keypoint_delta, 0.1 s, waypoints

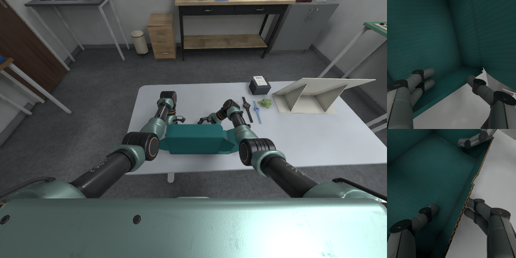R 59 710 452, -63 77 -10, -48 -28 83, 46, tips 0 -34 146, 12 28 146, -12 31 147. L -121 675 370, 3 85 -53, -32 -49 -81, 58, tips 0 36 145, 12 -39 146, -12 -39 146. Base. Head 0 57. Camera 740, 0 84 54, 100 0 0

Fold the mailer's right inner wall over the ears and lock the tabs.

R500503499503503498498499505t500497501i500502501m500502500 L500500499499500498501504506t500502500i500500500m500500500 B500500500 E498500
